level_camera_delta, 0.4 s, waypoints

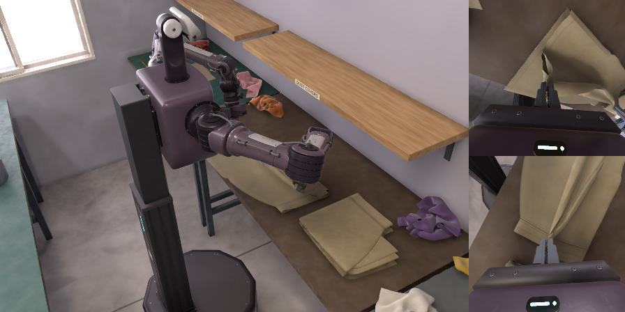R 168 1092 1259, -20 94 28, 51 -14 85, 3. L -65 1068 1620, 7 93 -35, 86 -24 -45, 3. Base. Camera 1176, -4 59 80, 100 7 0

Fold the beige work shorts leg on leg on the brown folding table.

R481522490490489502497 L473532487507521509497 B500500500
